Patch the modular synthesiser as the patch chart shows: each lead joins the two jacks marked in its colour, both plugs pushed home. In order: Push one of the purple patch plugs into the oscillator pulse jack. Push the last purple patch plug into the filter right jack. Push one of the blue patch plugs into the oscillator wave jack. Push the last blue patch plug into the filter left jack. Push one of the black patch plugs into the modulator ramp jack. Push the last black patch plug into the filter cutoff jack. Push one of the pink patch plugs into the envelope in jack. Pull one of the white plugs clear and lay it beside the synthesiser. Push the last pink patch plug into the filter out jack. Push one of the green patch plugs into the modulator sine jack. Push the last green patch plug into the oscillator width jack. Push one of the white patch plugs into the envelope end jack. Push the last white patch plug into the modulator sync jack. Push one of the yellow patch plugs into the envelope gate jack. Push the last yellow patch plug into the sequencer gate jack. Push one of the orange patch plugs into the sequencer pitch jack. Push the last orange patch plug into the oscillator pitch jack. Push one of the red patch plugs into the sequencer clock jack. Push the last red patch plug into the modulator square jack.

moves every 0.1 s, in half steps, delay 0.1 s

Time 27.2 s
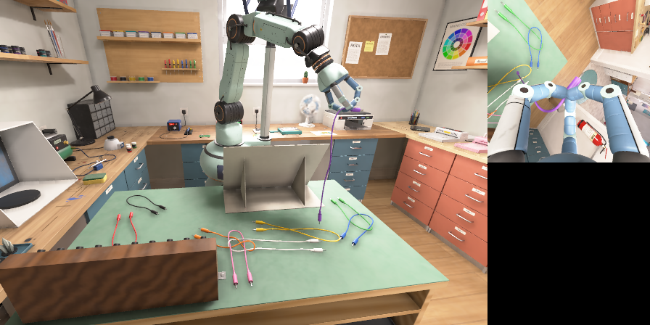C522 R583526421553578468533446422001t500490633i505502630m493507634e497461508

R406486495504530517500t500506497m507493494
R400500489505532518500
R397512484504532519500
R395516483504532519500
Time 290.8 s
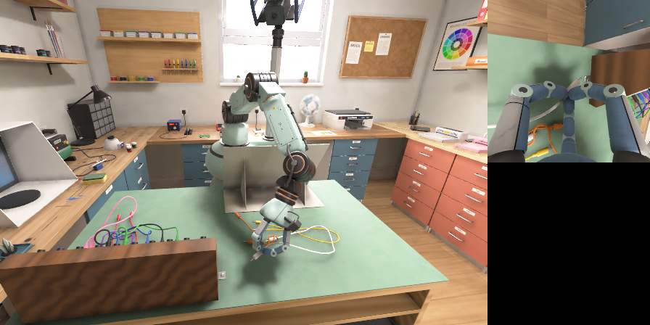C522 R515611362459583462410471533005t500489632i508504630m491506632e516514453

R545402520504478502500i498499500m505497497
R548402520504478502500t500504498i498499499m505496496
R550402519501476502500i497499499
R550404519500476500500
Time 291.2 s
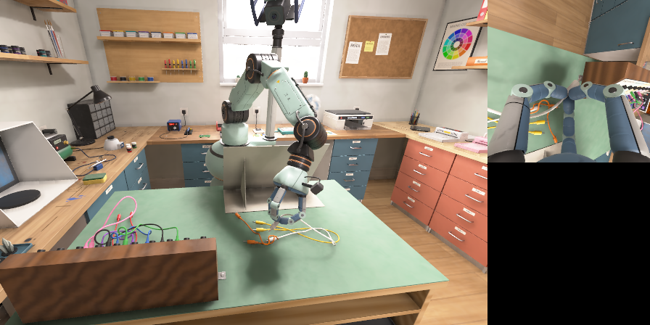C522 R526589366465584458406469517005t500489632i508504630m491506632e517499462

R550404519500476500500m505497497
R550402519500476500500i498499499
R550404519498478501500i499499500
R548404520496478501500
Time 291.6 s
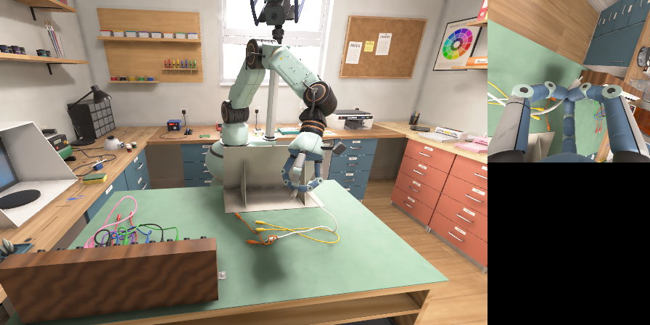C522 R537568370473583451405469500002t500490632i506504629m491506632e517487472

R548406520496476501500
R547406519494476499500
R550404519494476499500
R550402519494474499500
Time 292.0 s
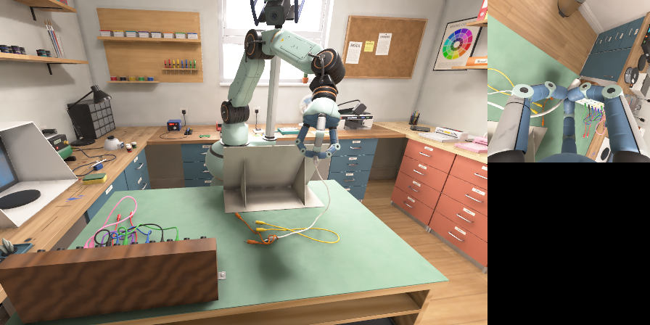C522 R548547374482581444406468484002t500490632i506503630m491506632e516478481

R550406519493476500500
R547404519490476500500
R548406520492476498500
R548404520490476500500
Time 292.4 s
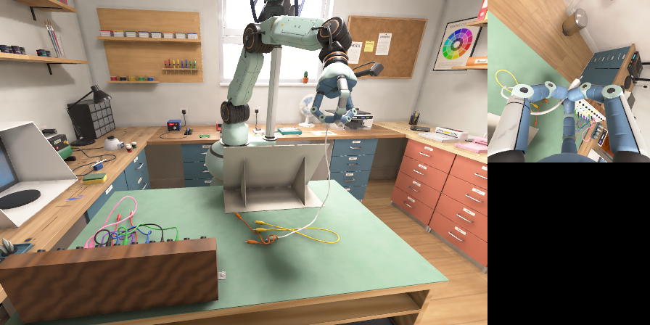C522 R559526378493577437411467469002t500490632i506503630m491506632e515472489

R549406517489476498500
R546412517489476498500
R543414516487476499500
R541418518487478499500
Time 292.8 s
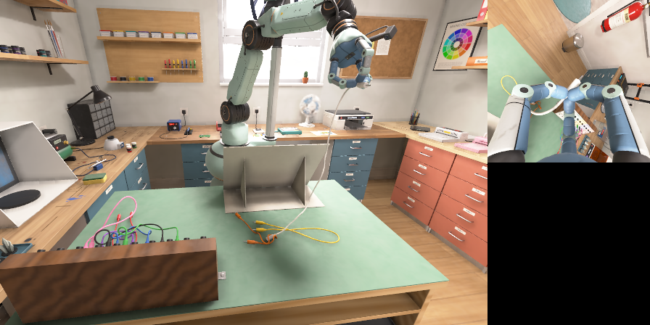C522 R569506382506572431418464456002t500490632i506503630m491506632e514468495

R540420516487480499500
R536432514491486497500
R530444511492492496500
R516468506495496496500
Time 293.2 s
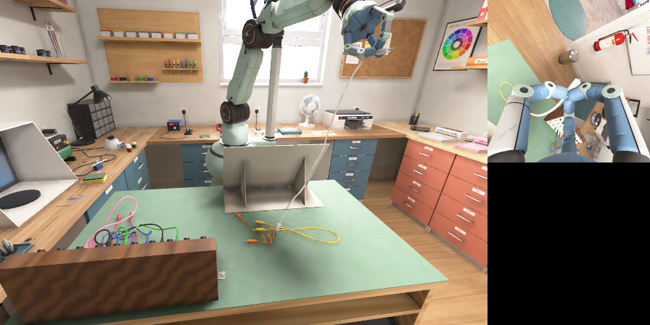C522 R578489386516566426423462449002t500490632i506503630m491506632e514467498

hold
R499500498
hold
hold
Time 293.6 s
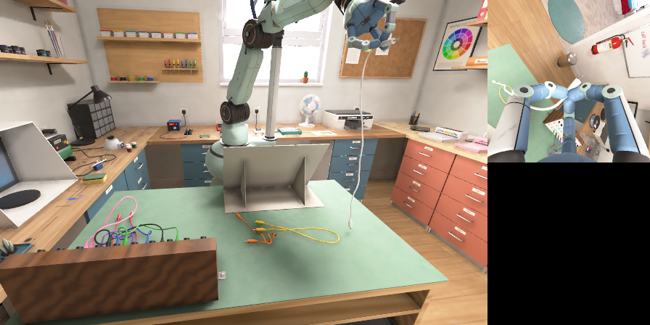C522 R579487386517564426423462449002t500490632i506503630m491506632e515467498

hold
hold
hold
hold
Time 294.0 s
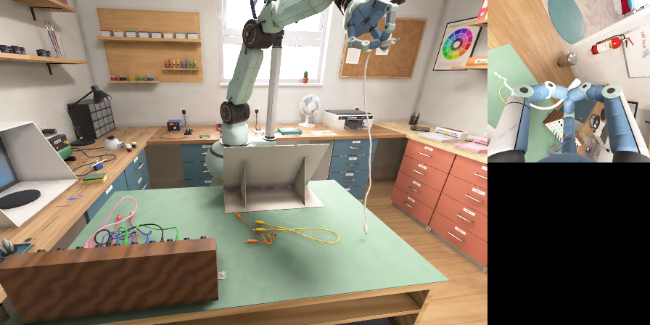C522 R579487386517564426423462449002t500490632i506503630m491506632e515467498

hold
hold
hold
hold
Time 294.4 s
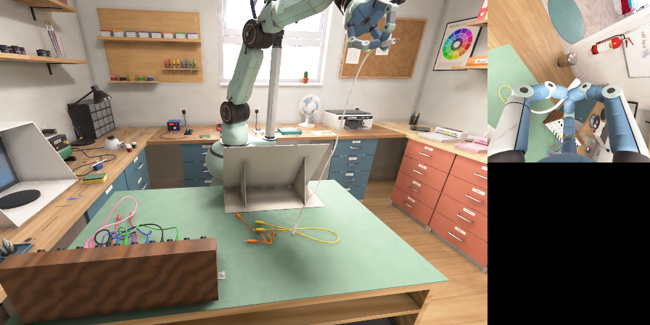C522 R579487386517564426423462449002t500490632i506503630m491506632e515467498

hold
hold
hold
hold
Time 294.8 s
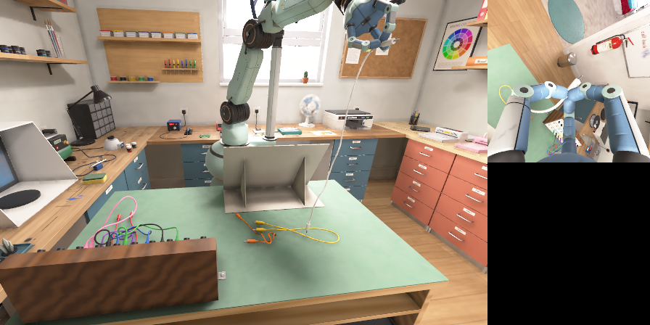C522 R579487386517564426423462449002t500490632i506503630m491506632e515467498

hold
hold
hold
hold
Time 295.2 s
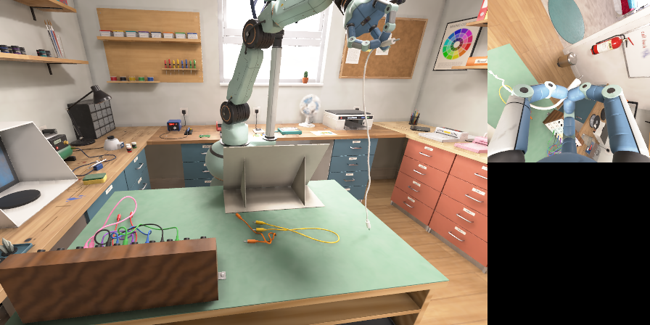C522 R579487386517564426423462449002t500490632i506503630m491506632e515467498

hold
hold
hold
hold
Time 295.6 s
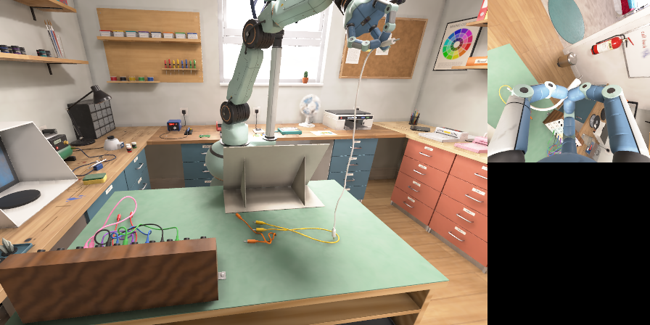C522 R579487386517564426423462449002t500490632i506503630m491506632e515467498

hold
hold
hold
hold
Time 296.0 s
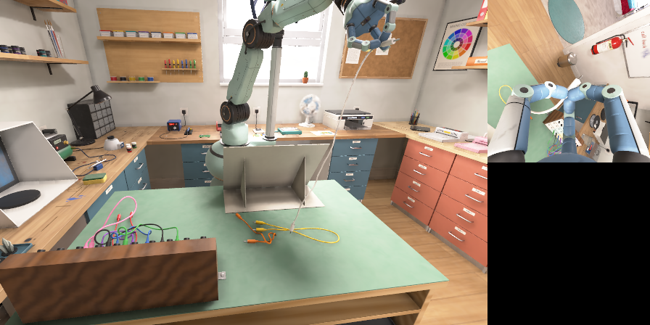C522 R579487386517564426423462449002t500490632i506503630m491506632e515467498

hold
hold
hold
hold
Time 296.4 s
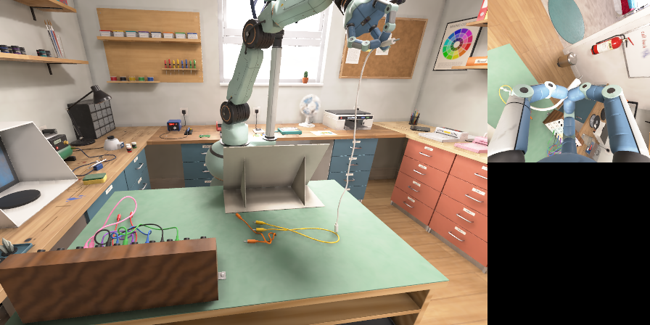C522 R579487386517564426423462449002t500490632i506503630m491506632e515467498

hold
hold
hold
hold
